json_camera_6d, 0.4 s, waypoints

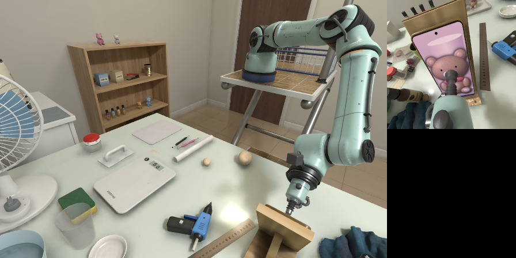R 200 201 418, -56 75 -36, -76 -29 58, 0. Camera 471, 2 -88 -48
{"arm": {"position": [0.200, 0.201, 0.418], "rotation": [-0.325, -0.598, -0.733, -0.764, -0.291, 0.576], "gripper": 0.000}}

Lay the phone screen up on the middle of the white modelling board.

{"arm": {"position": [0.197, 0.204, 0.416], "rotation": [-0.328, -0.592, -0.736, -0.771, -0.283, 0.571], "gripper": 0.000}}
